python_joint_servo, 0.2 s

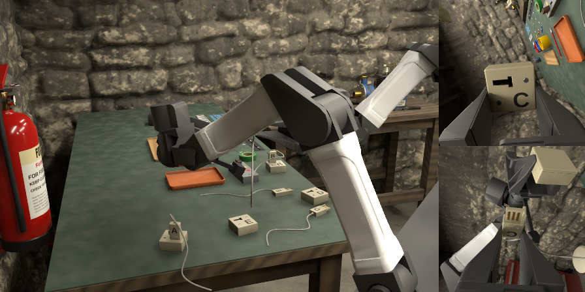R joints 38 18 122 -55 56 -94, 449 84 1092, 30 95 9, 15 4 -99, 24. L joints 0 26 99 -26 32 63, 557 132 1059, 52 -85 -9, 22 24 -94, 54. Camera -67 871 1357, 59 -74 -31, -79 -62 -3
right.servo_j([0.671, 0.310, 2.124, -0.968, 0.981, -1.644])
right.gripper.move(0.024)
left.servo_j([0.005, 0.462, 1.732, -0.449, 0.563, 1.101])
left.gripper.move(0.054)

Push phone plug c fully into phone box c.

right.servo_j([0.698, 0.439, 2.043, -1.137, 0.931, -1.723])
right.gripper.move(0.014)
left.servo_j([0.006, 0.517, 1.725, -0.655, 0.554, 1.164])
left.gripper.move(0.044)
